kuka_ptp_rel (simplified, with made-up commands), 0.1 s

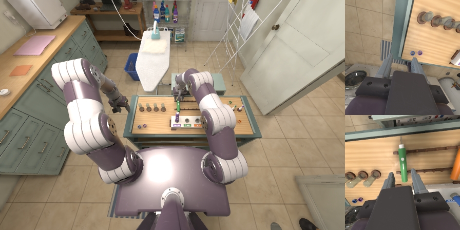R joints -15 58 17 60 0 40 10, 578 -48 120, 9 2 -100, 9 -100 -1, 46. L joints 21 23 33 91 0 33 -21, 426 328 189, 0 0 -100, 0 -100 0, 52. Torso joints 845. Base. Head 0 60. Camera 10 1 854, 49 0 -87, 0 -100 0

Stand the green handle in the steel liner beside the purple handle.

R: PTP_REL {A1 0.25, A2 3.86, A3 -1.97, A4 -3.58, A5 0.43, A6 2.92, A7 0.50}
L: PTP_REL {A1 0.02, A2 -0.10, A3 0.12, A4 0.04, A5 0.01, A6 -0.08, A7 -0.03}
